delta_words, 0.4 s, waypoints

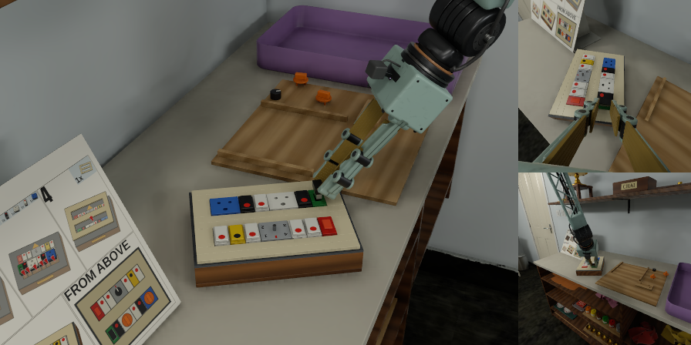R 115 665 967, -58 81 -8, -12 0 99, 29. Base. Camera 758, -1 56 83, 100 1 0

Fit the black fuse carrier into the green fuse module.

R down 9 tipaway 0 close 9 B500500500
